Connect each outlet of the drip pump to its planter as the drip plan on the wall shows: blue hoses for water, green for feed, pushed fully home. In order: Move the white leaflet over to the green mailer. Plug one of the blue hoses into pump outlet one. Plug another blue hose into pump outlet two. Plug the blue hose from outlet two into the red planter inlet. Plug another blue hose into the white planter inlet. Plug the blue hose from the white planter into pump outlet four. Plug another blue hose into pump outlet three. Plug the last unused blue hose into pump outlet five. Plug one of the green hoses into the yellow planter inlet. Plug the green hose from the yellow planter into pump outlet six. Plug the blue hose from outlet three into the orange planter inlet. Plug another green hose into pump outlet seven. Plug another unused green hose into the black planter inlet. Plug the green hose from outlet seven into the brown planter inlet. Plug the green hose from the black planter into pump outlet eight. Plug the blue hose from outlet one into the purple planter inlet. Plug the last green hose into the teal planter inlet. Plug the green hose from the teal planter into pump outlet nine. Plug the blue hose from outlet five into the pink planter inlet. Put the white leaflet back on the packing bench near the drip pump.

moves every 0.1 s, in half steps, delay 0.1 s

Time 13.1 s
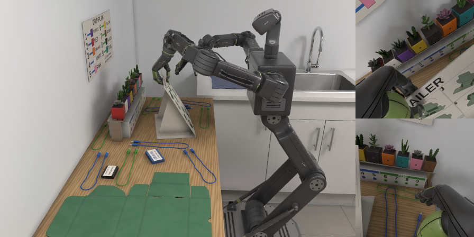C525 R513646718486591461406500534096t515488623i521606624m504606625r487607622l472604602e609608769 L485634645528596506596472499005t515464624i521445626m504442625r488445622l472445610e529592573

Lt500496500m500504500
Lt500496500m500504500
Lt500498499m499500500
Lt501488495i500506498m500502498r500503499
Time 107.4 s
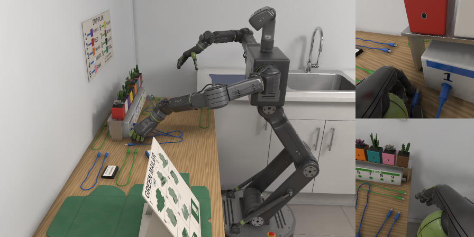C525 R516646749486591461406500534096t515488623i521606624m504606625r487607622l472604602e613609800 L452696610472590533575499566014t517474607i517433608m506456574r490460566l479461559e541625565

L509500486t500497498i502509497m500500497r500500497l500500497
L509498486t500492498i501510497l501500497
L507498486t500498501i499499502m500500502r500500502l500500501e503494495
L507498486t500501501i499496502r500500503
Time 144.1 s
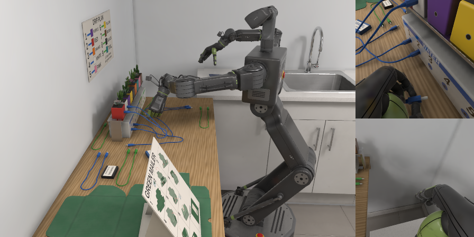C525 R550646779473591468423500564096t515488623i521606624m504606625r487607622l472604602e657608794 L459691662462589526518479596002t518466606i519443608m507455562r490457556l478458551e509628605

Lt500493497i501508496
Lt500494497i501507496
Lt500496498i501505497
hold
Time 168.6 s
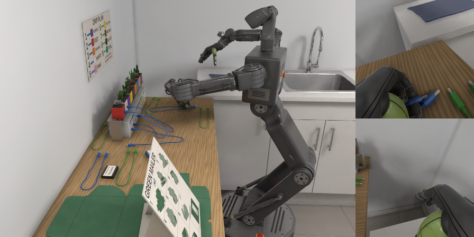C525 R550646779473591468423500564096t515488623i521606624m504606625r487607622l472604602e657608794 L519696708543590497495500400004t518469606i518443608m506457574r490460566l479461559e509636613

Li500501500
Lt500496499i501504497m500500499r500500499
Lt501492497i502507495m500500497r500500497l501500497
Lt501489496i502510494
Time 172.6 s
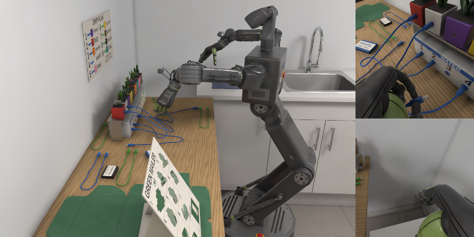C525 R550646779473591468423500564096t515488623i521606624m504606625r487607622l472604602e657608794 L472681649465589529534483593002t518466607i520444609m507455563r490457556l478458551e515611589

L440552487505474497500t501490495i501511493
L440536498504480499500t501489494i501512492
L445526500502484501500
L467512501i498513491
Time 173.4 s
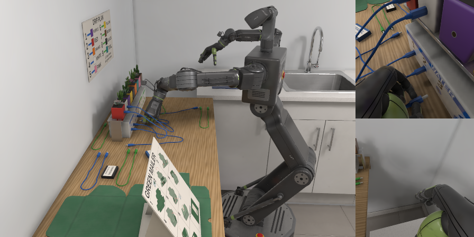C525 R550646779473591468423500564096t515488623i521606624m504606625r487607622l472604602e658609794 L457691648461589526517480596002t518466607i518445609m507455563r490457556l478458551e511618597

hold
L504500499492498502500
L508504498480498503500
L512508499474498504500
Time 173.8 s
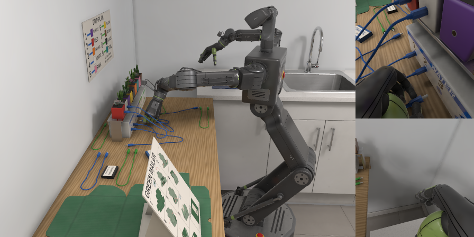C525 R550646779473591468423500564096t515488623i521606624m504606625r487607622l472604602e657609794 L458692648460590519517486598002t519466607i518444609m507455563r490457556l478458551e510618600

L512510499475498506500e490518537
L510514498482498504500e494522526
L505518497492498502500e497520513
L503516497t500498499i501503498e497514507
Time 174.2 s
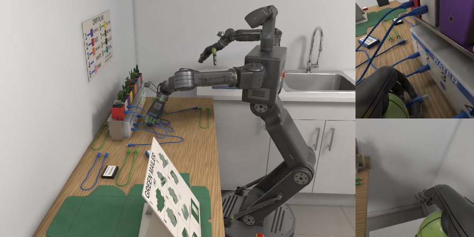C525 R550647779474591468423500564096t515488623i521606624m504606625r487607622l472604602e657609794 L459696647458591507515500599002t519466607i518444609m507455563r490457556l478458551e509622606

Lt500500501i500501500
L501502498t500502500i500498500
Lt500505501i499496500
Lt500506500i499492499m500501503r500501502l500501501
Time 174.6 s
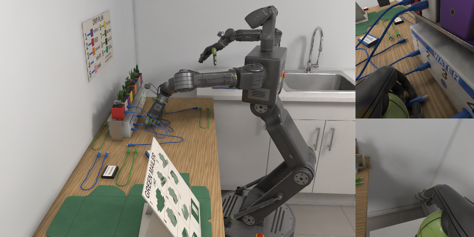C525 R550646779473591468423500564096t515488623i521606624m504606625r487607622l472604602e657608794 L459696647458590507515500599005t519469607i518442609m507455563r490457556l478458551e509622606

Lt499504500i499493499m500501507r501503503l500500503
Lt499499499i500496499m500502507r500501505l500501504
Li500499500m500500506r500501503l501503504
L500500498t499497500i500501500m500500505r500499505l501502505
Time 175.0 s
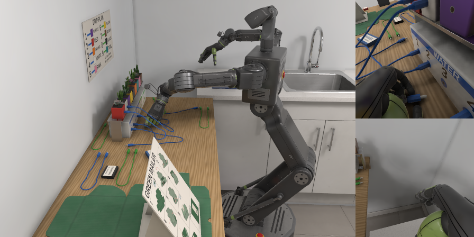C525 R550646779474591468423500564096t515488623i521606624m504606625r487607622l472604602e657609794 L459697647458590507515500599009t518471606i518436608m507457570r490459560l478460555e509622606

L498504499
L498506499t500499500
Lt500499499i500502499r500501502l500500501
Lt501497499i501504499m500500498r500501500l500500499
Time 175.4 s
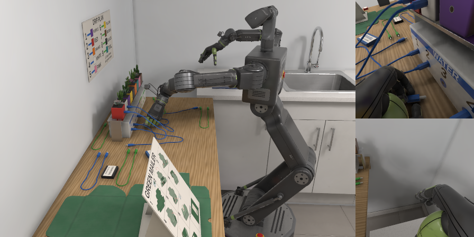C525 R550646779473591468423500564096t515488623i521606624m504606625r487607622l472604602e657608794 L459697647458590507515500599007t518469606i518437607m507457574r490459564l479461559e509623606

Lt500495498i501506498m500500497r500500497l501500497
Lm500500497
Lt500499500i500501500m500500497r500500497l501499497
Lt499502502i499498502m500500497r500500497
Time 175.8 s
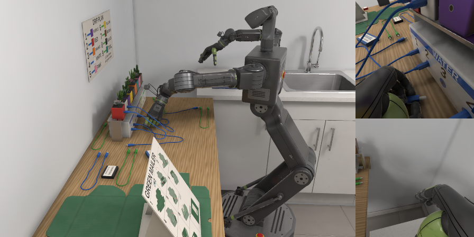C525 R550646779473591468423500564096t515488623i521606624m504606625r487607622l472604602e657608794 L459697647458590506515500599002t518466605i518440606m507457570r490459561l479460556e509623606

Lm500500499r499500500l500499500
Lt499499501i500501501m500500502r500500502l500500502
Lt500495498i501505498m500500501r500500502l500500501
Lt501491496i502508496m500499498r500500499l500500499
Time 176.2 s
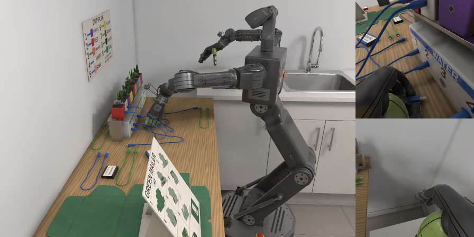C525 R550646779473591468423500564096t515488623i521606624m504606625r487607622l472604602e657608794 L459697647458590507515500599002t518466606i518441607m507457570r490459562l479460556e509623606

Lt501490495i502509495m500500497r500500497l500500498
L501496496i501509496m500500497l500500498
L501484494i501508497m500500497r500499497l500499498
L501474494504500499500t500492497i501507498m500500497l500499498
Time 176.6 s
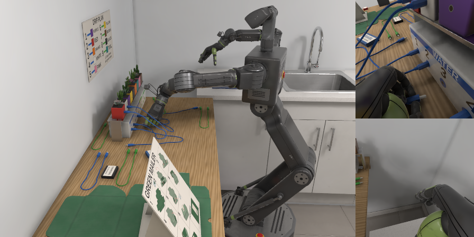C525 R550646779474591468423500564096t515488623i521606624m504606625r487607622l472604602e657608794 L459696647458590507515500599000t519465605i519442606m507456566r490459559l478459554e509622606

L499472496510500498500t500495498i501504499m500500497r500499498l500499498
L496478499518500498500t499496499i500503499m500499498r500499498l500499498
L490486502528502496500
L489494505528504496500t500496498
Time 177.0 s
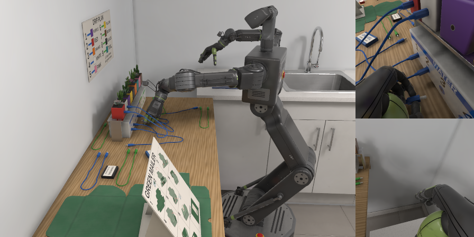C525 R550646779473591468423500564096t515488623i521606624m504606625r487607622l472604602e657609794 L458692648460590519515487598001t518465606i518442607m507455563r490457556l478458551e510620599

hold
hold
hold
hold
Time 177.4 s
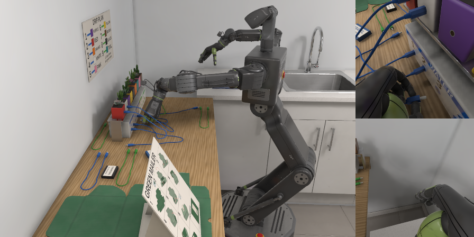C525 R550646779473591468423500564096t515488623i521606624m504606625r487607622l472604602e657608794 L457692648461589525516480597002t518465606i518442607m507455563r490457556l478458551e511621597

hold
hold
L492496500501486498500
L484496504501470496500e489502542
L483496506501466494500e486502555
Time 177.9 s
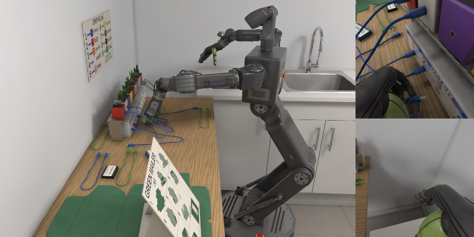C525 R550646779473591468423500564096t515488623i521606624m504606625r487607622l472604602e657608794 L455691649460589522509480597002t518465606i518442607m507455563r490457556l478458551e510621601

L485496506499468494500e490510545
L490496502500480498500e492512528
Le500508510
hold
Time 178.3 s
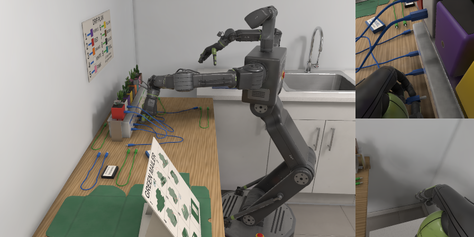C525 R550646779474591468423500564096t515488623i521606624m504606625r487607622l472604602e658609794 L452691650460590514490480598002t518465606i518442607m507455563r490457556l478458551e509622607

hold
L498500499500504500500
L494502499500508500500
L492502500
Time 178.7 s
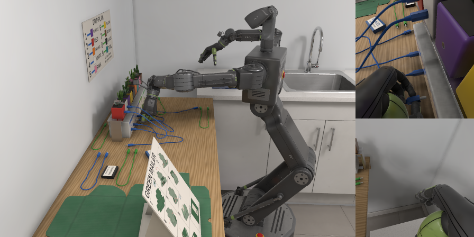C525 R550646779473591468423500564096t515488623i521606624m504606625r487607622l472604602e658609794 L452691650460590515492480598002t518465606i518442607m507455563r490457556l478458551e509623607

L491500498
L494492501
L499488502
L500496500
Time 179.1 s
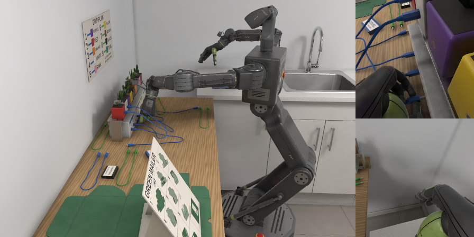C525 R550646779474591468423500564096t515488623i521606624m504606625r487607622l472604602e657609794 L450691650460590515493480598002t518465606i518441607m507455563r490457556l478458551e509622608

L499508496
L495504497
L494496499500498500500
Lt501495498i501505498
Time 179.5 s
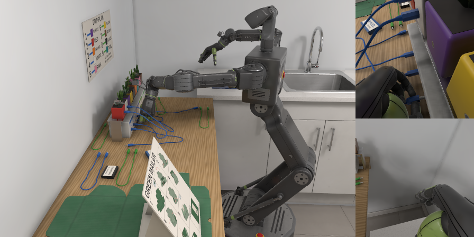C525 R550646779473591468423500564096t515488623i521606624m504606625r487607622l472604602e657608794 L450692650460590515494480598001t517465606i518441607m507455563r490457556l478458551e509623608

Lt501494498i501506498
L500498498t501493497i501507497
Lt501492496i501508496
Lt502491496i502509496
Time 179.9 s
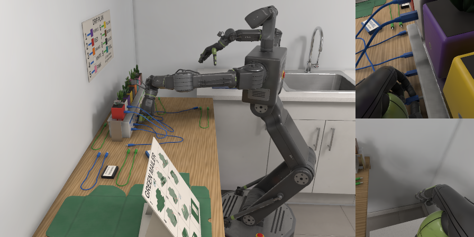C525 R550646779473591468423500564096t515488623i521606624m504606625r487607622l472604602e657608794 L449691650460590515493481598001t517464606i518442607m507455563r490457556l478458551e508623609

Lt502488493i502512493
L496498499500502500500t503481488i504518488
L490498500500506500500t504478485i505520486
L487498499t504478486i505521486
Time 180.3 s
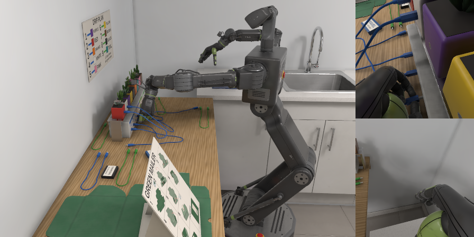C525 R550646779473591468423500564096t515488623i521606624m504606625r487607622l472604602e657608794 L449691650460591515494481598000t517464605i518442607m507455563r490457556l478458551e508623609

L487498499t504478486
L486496501
L484496502i505521485
L482496502
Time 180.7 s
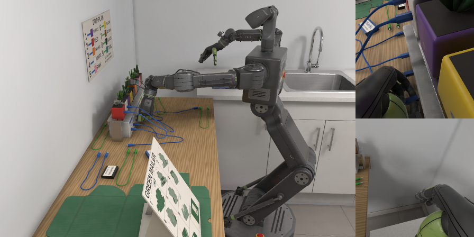C525 R550646779473591468423500564096t515488623i521606624m504606625r487607622l472604602e657608794 L448691650461591516495481598000t516463605i518441608m507455563r490457556l478458551e508623610

L480496503
L480494503
L482494504
L487492505
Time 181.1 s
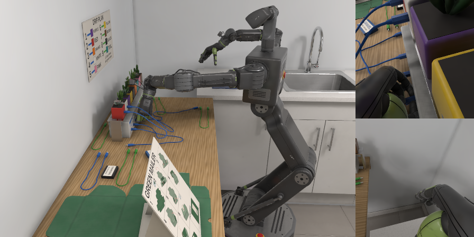C525 R550646779473591468423500564096t515488623i521606624m504606625r487607622l472604602e657608794 L447691650461591516495481598000t515462605i518441608m507455563r490457556l478458551e508624611

L489490505502502501500
L496492499502508501500
L503494495500512502500t505484489i504518489
L503496497t501494497i501507497
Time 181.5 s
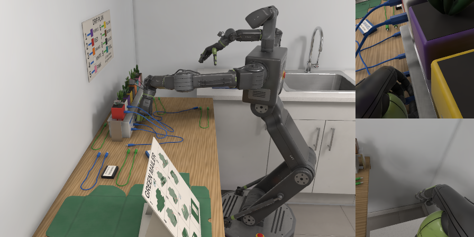C525 R550646779473591468423500564096t515488623i521606624m504606625r487607622l472604602e657608794 L447691650461590518499480598000t516462606i518441608m507455563r490457556l478458551e509623608

Lt499501499i500499500
L502494500t499503500i500497500
Lt499505501i499495500
Lt501506501m500501505r500500503l501502502
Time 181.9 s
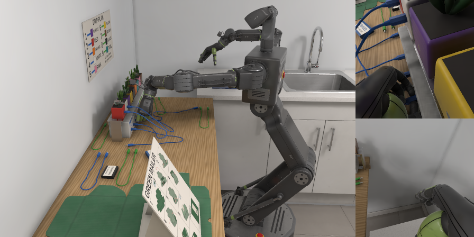C525 R550646779473591468423500564096t515488623i521606624m504606625r487607622l472604602e657608794 L447691650461590518501480598003t515465606i518438608m507455563r490457556l478458551e509623607

Li500497500m500502507r500501504l500501503
Lt502502500i500499500m500502507r500502507l501502505
L503498497500502500500t501501500m499500506r500501504l500501503
L509494496500504502500i500501500r499499503l501502503
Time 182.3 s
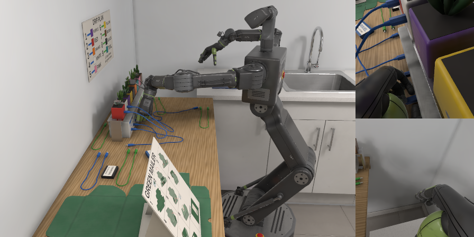C525 R550646779474591468423500564096t515488623i521606624m504606625r487607622l472604602e658609794 L447691650461590518501480598008t517470606i518435608m507458570r490459562l478460555e509623607

L515490494501508504500m500499503r500500502l501501503
L517488492501510506500t501500500r500500502
L517488494501508506500e507486476
L511490495r500501501l500500501
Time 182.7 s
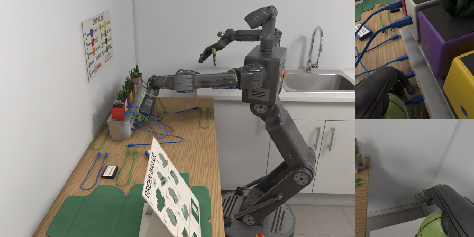C525 R550646779474591468423500564096t515488623i521606624m504606625r487607622l472604602e658609794 L450689650459589521507480598009t517470606i518436608m506457574r490459565l479461558e510621602

L504496499500502500500r500501501
Lr500501501
hold
L505496497
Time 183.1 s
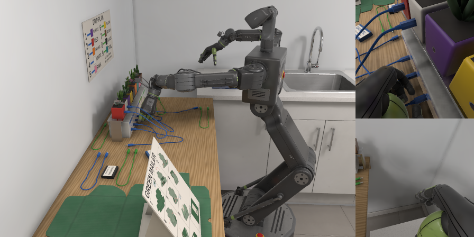C525 R550646779473591468423500564096t515488623i521606624m504606625r487607622l472604602e657609794 L451688650459589522509480598009t518470606i518436608m507457574r490460566l479461559e510620602

L525484494500506500500
L546472494498512500500
L564466493495522503500
L574466491489530505500
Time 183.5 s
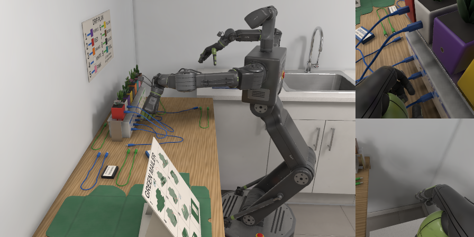C525 R550646779474591468423500564096t515488623i521606624m504606625r487607622l472604602e658609794 L457685649460589524515481597009t518470606i518436608m507457574r490460566l479461559e512618595

L578466490485534506500e516472463
L578466492483534506500e514476472
L579466494482534504500e514482472
L572470493482534504500e513484476
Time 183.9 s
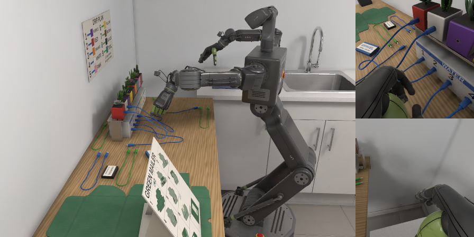C525 R550646779473591468423500564096t515488623i521606624m504606625r487607622l472604602e657608794 L474677648462590523540493591009t518470606i518436608m507457574r490460566l479461559e515613587

L546482494488522503500
L518492496
hold
hold
